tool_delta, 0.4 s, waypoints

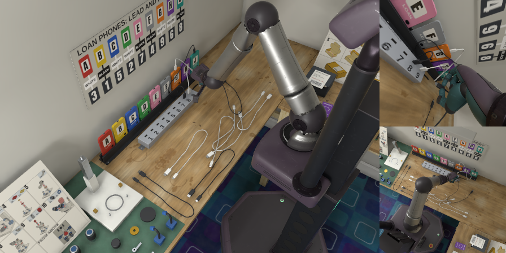R 63 1042 1154, 30 82 49, -74 -12 66, 1, tips 18 35 106, 18 57 108, 6 45 62, -10 43 56, -22 42 51. Base. Camera 1168, 0 76 65, 100 0 0

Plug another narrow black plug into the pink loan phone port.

R533530447460478448499t502518490i504482488m500500500r500500500l501499500
